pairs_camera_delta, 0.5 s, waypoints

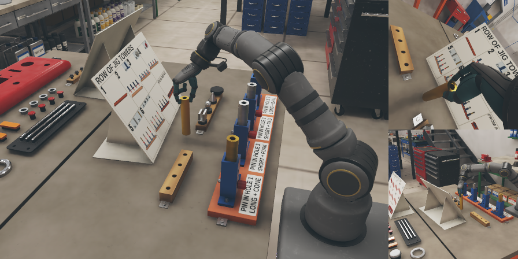R -30 -92 1059, 0 84 54, -97 14 -21, 12, tips 13 22 104, 15 56 105, 6 37 53. Base. Camera 1521, 0 -84 -54

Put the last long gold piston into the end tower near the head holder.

position x=+10 y=-73 z=-68 grip=-12 thumb thumb_x=+4 thumb_y=+21 thumb_z=-7 index index_x=+1 index_y=-21 index_z=-7 middle middle_x=+0 middle_y=+1 middle_z=-1 | base forward=+0 left=+0 turn_left=+0.0
